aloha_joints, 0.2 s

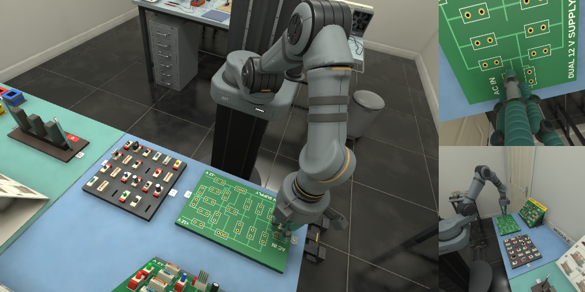R joints -35 3 35 104 -12 47 79, 504 290 851, 0 0 -100, -86 -50 0, 19. Torso joints 709. Base. Camera 843 193 1466, -65 -20 -73, -39 92 9
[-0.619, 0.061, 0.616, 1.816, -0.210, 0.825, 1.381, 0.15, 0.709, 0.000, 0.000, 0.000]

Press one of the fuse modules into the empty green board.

[-0.615, 0.060, 0.630, 1.796, -0.212, 0.833, 1.375, 0.00, 0.709, 0.000, 0.000, 0.000]
